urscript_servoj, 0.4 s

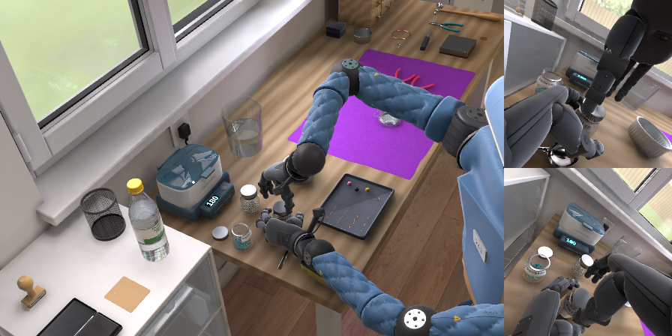R joints 120 55 -104 116 66 -106 122, 558 -344 846, 0 0 -100, 42 -91 0, 63, tips 17 7 124, 27 86 125, 6 87 125, -16 87 121. L joints 84 -17 -94 53 57 -11 91, 548 -352 778, -30 -85 -44, -94 34 0, 62, tips 17 -7 123, 27 -85 125, 6 -87 124, -13 -40 66. Torso joints 176. Camera 735 634 1847, -9 -74 -66, -97 21 -10
servoj([2.0919, 0.9528, -1.8069, 2.0248, 1.1541, -1.8524, 2.1302]) # right
rq_move(88) # right
set_thumb([0.017, 0.007, 0.124]) # right
set_index([0.027, 0.086, 0.125]) # right
set_middle([0.006, 0.087, 0.125]) # right
set_ring([-0.016, 0.087, 0.121]) # right
servoj([1.4728, -0.3030, -1.6466, 0.9321, 0.9900, -0.1862, 1.5807]) # left
rq_move(89) # left
set_thumb([0.017, -0.007, 0.123]) # left
set_index([0.027, -0.085, 0.125]) # left
set_middle([0.006, -0.087, 0.124]) # left
set_ring([-0.013, -0.040, 0.066]) # left
set_torso([0.176])

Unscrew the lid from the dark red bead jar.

servoj([2.0883, 0.9451, -1.8053, 2.0231, 1.1553, -1.8542, 2.1367]) # right
rq_move(124) # right
set_thumb([0.018, 0.021, 0.124]) # right
set_index([0.026, 0.078, 0.125]) # right
set_middle([0.006, 0.083, 0.125]) # right
set_ring([-0.016, 0.083, 0.121]) # right
servoj([1.4753, -0.2825, -1.6455, 0.9526, 0.9930, -0.1866, 1.5779]) # left
rq_move(94) # left
set_thumb([0.017, -0.008, 0.123]) # left
set_middle([0.006, -0.086, 0.124]) # left
